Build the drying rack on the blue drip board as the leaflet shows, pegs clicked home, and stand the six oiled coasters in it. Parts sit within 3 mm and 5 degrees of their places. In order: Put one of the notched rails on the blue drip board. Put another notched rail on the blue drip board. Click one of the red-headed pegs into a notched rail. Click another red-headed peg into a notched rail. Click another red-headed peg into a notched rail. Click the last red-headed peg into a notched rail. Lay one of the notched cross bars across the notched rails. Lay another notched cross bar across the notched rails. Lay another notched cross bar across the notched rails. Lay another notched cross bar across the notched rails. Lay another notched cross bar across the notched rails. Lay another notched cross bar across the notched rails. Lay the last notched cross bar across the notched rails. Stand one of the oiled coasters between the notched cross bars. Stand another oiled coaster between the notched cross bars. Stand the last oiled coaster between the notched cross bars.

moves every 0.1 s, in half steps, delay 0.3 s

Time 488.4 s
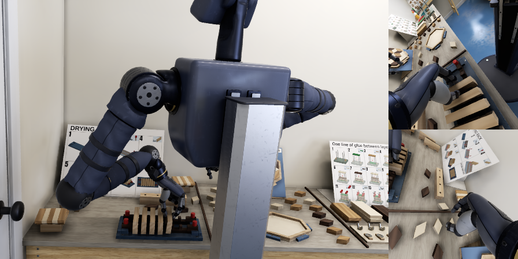C513 R534623591500600500408500538015t515526624i515568626m506543574r490540566l479539559e628537586 L494640534491600498402491484013t515469624i524442626m507441626r490457556l478458551e433598468

L474462504502466500500t500504500i500493500m500495500r500500502l500501501
L456466508502450502500t500504500i500492500m500493500r500500504l501502503
L442472512502442502500r500501503l501503504e496488448
L434478514502440500500r500501506l501501505e500488446
L428484516502438500500
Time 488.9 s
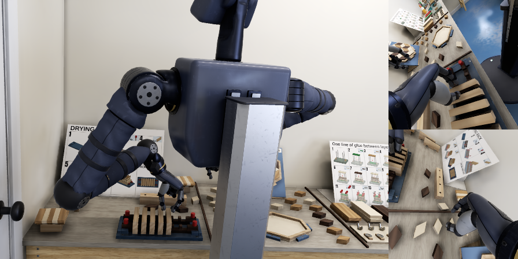C513 R535623591500600500408500538015t515526624i515568626m506543574r490540566l479539559e628537586 L491633534492600497405491470018t515471624i524439626m506438625r490458557l478458551e432597465

L424488518504438502500r500500504l500500503
L422490518504440502500
L420494516502440502500r500500502l500500502
L420496516502438502500
L420498518502438502500e534512482
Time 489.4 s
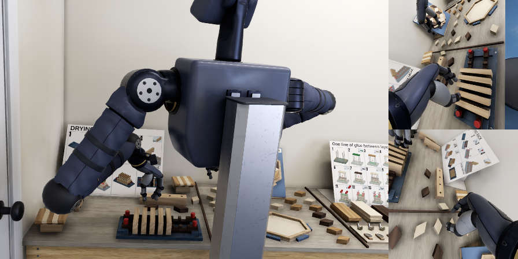C513 R534623591500600500408500538015t515526624i515568626m506543574r490540566l479539559e628537586 L473628538494600495438492422029t515475624i524431626m506432626r490460564l479461557e431593451

L418498518502440502500e538518492
L418500518502440502500
L418502518502438502500
L418504518502438502500
L418506518502440502500
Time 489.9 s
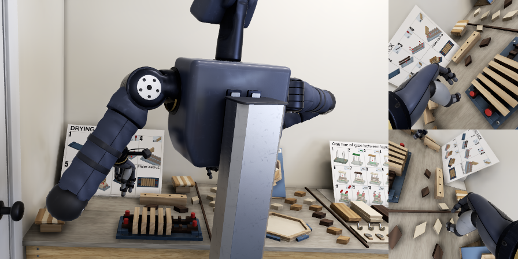C513 R535623591500600500408500538015t515526624i515568626m506543574r490540566l479539559e628537586 L450626543497600495492494401029t515475624i524431626m506431626r490460566l479461559e438595445

L420506518502440502500
L420508520502438502500
L422510520502438502500
L424512518502440502500
L426516518502440502500
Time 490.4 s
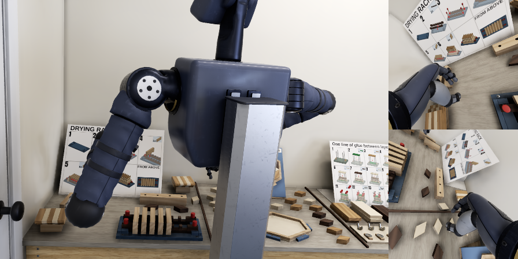C513 R534623591500600500408500538015t515526624i515568626m506543574r490540566l479539559e628537586 L427627548499600496549497413029t515475624i524431626m506431626r490460566l479461559e447601452

L428518518502438502500
L432522518502438502500
L442526516500442502500e494502564
L452530514500446502500e480496552
L466532510502458502500e492496540
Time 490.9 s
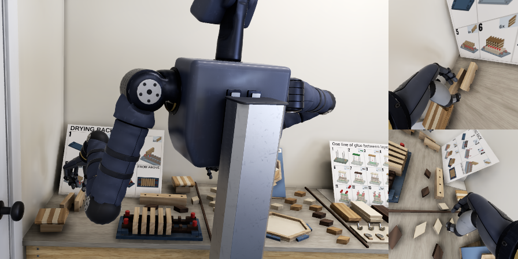C513 R534623591500600500408500538015t515526624i515568626m506543574r490540566l479539559e628537586 L406631552501600499590499456029t515475624i524431626m506431626r490460566l479461559e453607469

L484530504502474502500e506498524
L496518502500486500500e500498510
L500508502e490498500
L500502500
hold
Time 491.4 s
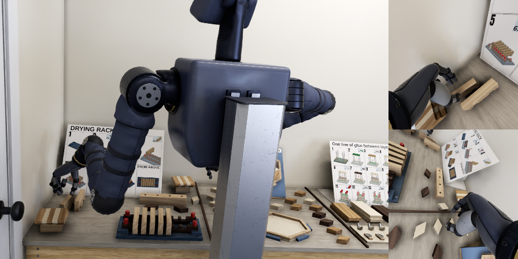C513 R534623591500600500408500538015t515526624i515568626m506543574r490540566l479539559e628537586 L394639555500600500600500498029t515476624i524431626m506431626r490460566l479461559e452606482

hold
hold
L502512500500498500500
L502522500t500496500i500506500m500505500
L500520500500498502500t500495500
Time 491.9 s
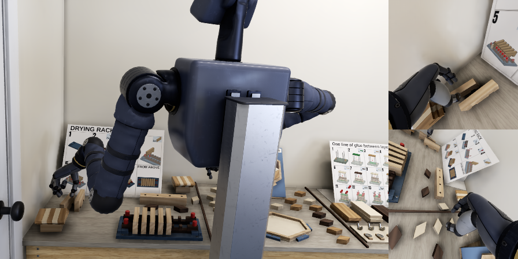C513 R534623591500600500408500538015t515526624i515568626m506543574r490540566l479539559e628537586 L394640555500600500600500500029t515476624i524431626m506431626r490460566l479461559e451606482

L500514500t500495500i500507500m500506500
Lt500495500i499507500m500506500
L502502500t500496500i499507500m500506500
Lt500496500i500507500m500506500
L502500500t500501500i500502499m500503500
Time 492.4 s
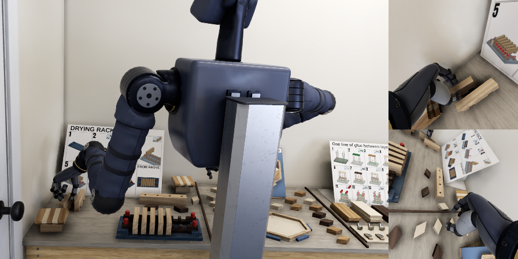C513 R534623591500600500408500538015t515526624i515568626m506543574r490540566l479539559e628537586 L394644555499600500600501502020t515471624i524437626m506436626r490460566l479461559e452606482

L504500500t501492498i499504498m500503498
L504500500t502484495i498506497m499504497r500500497l500500498
Lt502479493i498508497m499506496l501500497
L500496500i499509497m499507497
L500482500i499510497m500508497r500500497l501499498
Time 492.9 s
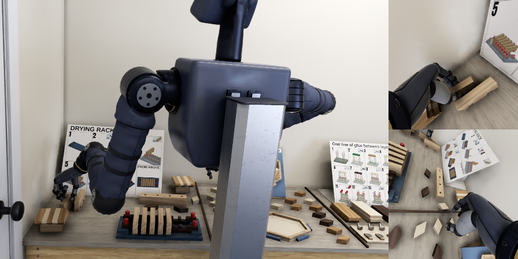C513 R534623591500600500408500538015t515526624i515568626m506543574r490540566l479539559e628537586 L395644555499600500600501502014t515471625i524442626m507442626r490460566l479461559e453607482

L500466500t502483495l500500498
L500452500r500500497l500500498
L500444502500504498500m499509496r500500497l500500498
L504442514500520498500
L512444526500538500500t502482494m499508496r499499497l500499498e470490496
